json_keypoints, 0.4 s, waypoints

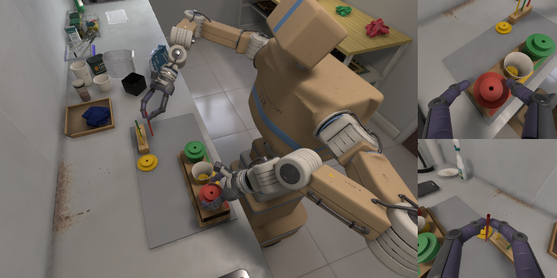R 542 -101 1052, 65 57 -50, 66 -75 1, 2, tips 0 -9 146, 0 10 147. L 423 212 982, 48 -41 -78, -64 -77 0, 66, tips 0 42 146, 0 -41 146. Base. Camera 531 510 1614, -21 -60 -77, -94 33 0
{"right": {"points": [463.6, -169.0, 1112.2, 534.9, -92.9, 1051.8, 549.2, -109.2, 1052.0], "thumb": [0.0, -8.6, 146.1], "index": [0.0, 9.7, 146.7]}, "left": {"points": [365.0, 260.9, 1075.5, 395.0, 179.0, 982.5, 450.5, 245.2, 982.1], "thumb": [0.0, 42.0, 145.7], "index": [0.0, -41.0, 146.5]}, "base": [0.0, 0.0, 0.000]}

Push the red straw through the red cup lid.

{"right": {"points": [426.2, -46.4, 1131.4, 476.0, 44.8, 1070.6, 492.6, 33.6, 1070.8], "thumb": [0.0, -4.1, 144.4], "index": [0.0, 3.3, 144.3]}, "left": {"points": [454.8, 253.4, 1095.8, 500.5, 173.2, 1007.8, 546.3, 246.4, 1007.2], "thumb": [0.0, 41.6, 145.7], "index": [0.0, -41.3, 146.5]}}
